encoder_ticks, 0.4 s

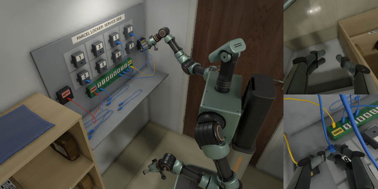R joints 58 44 75 46 -90 -68, 684 -523 1123, 74 6 -67, 32 84 43, 0, tips 0 -9 144, 12 15 147, -12 -3 140. L joints -34 9 132 11 -64 -116, 368 231 712, 56 -11 -82, 47 86 20, 26, tips 0 22 145, 12 -22 147, -12 -21 146. Torso joints 620. Base. Camera 97 849 1849, 32 -71 -62, -93 -37 -5
2709,2547,2901,2575,1028,1276,0,0,-9,144,12,15,147,-12,-3,140,1666,2150,3554,2173,1323,723,26,0,22,145,12,-22,147,-12,-21,146,620,0,0,2048

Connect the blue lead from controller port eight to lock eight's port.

2747,2480,2868,2500,1028,1270,0,0,7,135,12,-5,139,-12,-3,140,1665,2151,3554,2175,1323,723,26,0,22,145,12,-22,146,-12,-21,146,620,0,0,2048
